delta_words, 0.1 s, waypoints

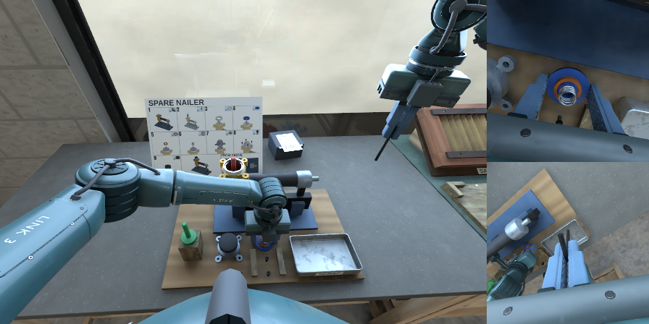R 304 240 355, -1 100 0, 94 1 -34, 4. L 61 568 288, 1 100 1, 100 -1 5, 52. Base. Head -3 42. Camera 593, 0 67 74, 100 0 0

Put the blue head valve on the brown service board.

R right 0 close 4 L right 0 tipaway 0 open 13 B500500500 E499500
